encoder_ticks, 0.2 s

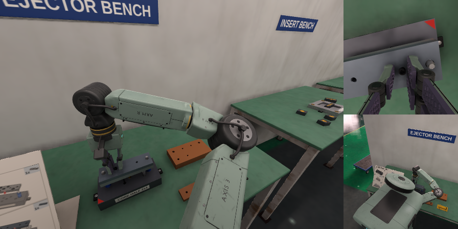R joints 52 106 -64 119 -63 103 -102, 586 79 125, 0 0 -100, 7 100 0, 17. Torso joints 590. Base. Camera 243 -25 496, 84 -24 -49, -27 -96 0
2635,3257,1315,3405,1334,3218,891,17,590,0,0,2048

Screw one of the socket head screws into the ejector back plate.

2637,3260,1314,3403,1336,3216,579,17,590,0,0,2048
